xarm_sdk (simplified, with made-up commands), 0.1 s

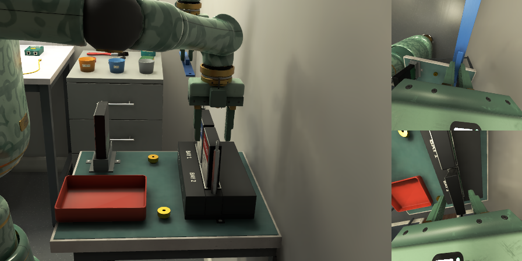R 557 -63 984, 0 -1 -100, 100 0 0, 54. L 529 325 1061, -1 1 -100, 100 0 -1, 11. Base. Camera 417 -915 1356, 11 91 -39, 99 -10 5
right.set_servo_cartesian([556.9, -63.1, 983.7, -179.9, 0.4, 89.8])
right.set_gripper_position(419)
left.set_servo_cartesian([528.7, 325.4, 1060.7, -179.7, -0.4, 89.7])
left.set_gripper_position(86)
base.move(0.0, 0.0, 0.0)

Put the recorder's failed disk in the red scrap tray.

right.set_servo_cartesian([556.6, -63.6, 961.7, -180.0, 0.4, 89.8])
left.set_servo_cartesian([528.6, 325.4, 1061.0, -179.7, -0.4, 89.7])
left.set_gripper_position(2)
